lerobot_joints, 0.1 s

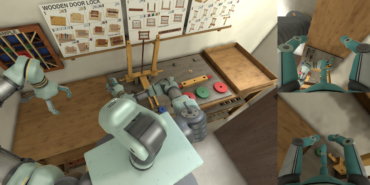R joints 57 28 -100 96 126 81 -15, 635 -86 960, 98 12 -17, 15 -98 16, 28, tips 0 -22 147, 19 11 146, -19 11 147. L joints 104 45 -90 106 -119 119 66, 473 228 1168, 0 0 -100, 71 70 0, 100, tips 0 58 147, 50 -29 147, -50 -29 147. Torso joints 476. Base. Camera -26 47 1780, 49 -28 -83, -47 -88 2
{"right_j1.pos": 57.2, "right_j2.pos": 27.5, "right_j3.pos": -100.3, "right_j4.pos": 96.3, "right_j5.pos": 126.0, "right_j6.pos": 80.9, "right_j7.pos": -14.7, "right_grip.pos": 20, "right_thumb_x.pos": 0.0, "right_thumb_y.pos": -22.1, "right_thumb_z.pos": 146.7, "right_index_x.pos": 18.9, "right_index_y.pos": 10.9, "right_index_z.pos": 146.4, "right_middle_x.pos": -19.0, "right_middle_y.pos": 10.6, "right_middle_z.pos": 147.0, "left_j1.pos": 103.9, "left_j2.pos": 45.3, "left_j3.pos": -90.0, "left_j4.pos": 106.1, "left_j5.pos": -118.6, "left_j6.pos": 119.5, "left_j7.pos": 65.7, "left_grip.pos": 70, "left_thumb_x.pos": 0.0, "left_thumb_y.pos": 58.4, "left_thumb_z.pos": 146.6, "left_index_x.pos": 50.2, "left_index_y.pos": -28.8, "left_index_z.pos": 147.0, "left_middle_x.pos": -50.2, "left_middle_y.pos": -28.7, "left_middle_z.pos": 147.0, "t1.pos": 476.1, "forward.pos": 0.0, "left.pos": 0.0, "turn_left.pos": 0.0}

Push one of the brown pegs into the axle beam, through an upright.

{"right_j1.pos": 61.0, "right_j2.pos": 33.4, "right_j3.pos": -105.1, "right_j4.pos": 99.4, "right_j5.pos": 127.8, "right_j6.pos": 69.1, "right_j7.pos": -14.6, "right_grip.pos": 20, "right_thumb_x.pos": 0.0, "right_thumb_y.pos": -22.4, "right_thumb_z.pos": 146.8, "right_index_x.pos": 18.7, "right_index_y.pos": 11.5, "right_index_z.pos": 146.5, "right_middle_x.pos": -19.2, "right_middle_y.pos": 10.6, "right_middle_z.pos": 147.0, "left_j1.pos": 104.0, "left_j2.pos": 45.2, "left_j3.pos": -90.0, "left_j4.pos": 106.0, "left_j5.pos": -118.5, "left_j6.pos": 119.6, "left_j7.pos": 65.6, "left_grip.pos": 71, "left_thumb_x.pos": 0.0, "left_thumb_y.pos": 58.9, "left_thumb_z.pos": 146.6, "left_index_x.pos": 50.5, "left_index_y.pos": -28.9, "left_index_z.pos": 147.0, "left_middle_x.pos": -50.5, "left_middle_y.pos": -28.9, "left_middle_z.pos": 147.0, "t1.pos": 475.3, "forward.pos": 0.0, "left.pos": 0.0, "turn_left.pos": 0.0}
